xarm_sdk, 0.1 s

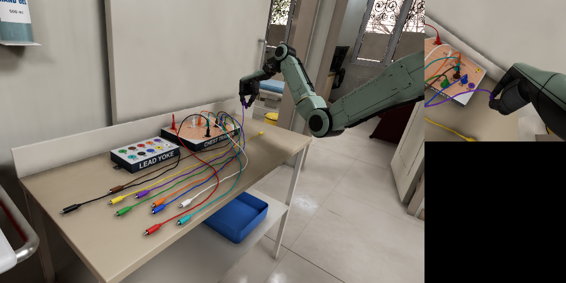R 758 -10 139, 0 5 -100, 95 32 2, 0, tips 17 42 148, 22 67 150, 8 54 76, -14 52 67. Base. Camera -114 749 424, 76 -52 -40, -53 -85 9
arm.set_servo_cartesian([757.7, -9.7, 139.1, 179.1, -2.8, 108.5])
arm.set_gripper_position(0)
arm.move_thumb(17.4, 42.0, 148.4)
arm.move_index(21.8, 66.8, 150.5)
arm.move_middle(8.3, 54.1, 76.1)
arm.move_ring(-13.6, 52.0, 67.1)
base.move(0.0, 0.0, 0.0)

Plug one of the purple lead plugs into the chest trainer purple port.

arm.set_servo_cartesian([775.9, 15.2, 137.8, 180.0, -17.3, 108.3])
arm.set_gripper_position(1)
arm.move_thumb(19.9, 58.7, 143.2)
arm.move_index(24.2, 50.3, 144.2)
arm.move_middle(8.2, 54.1, 76.0)
arm.move_ring(-13.6, 52.0, 67.0)
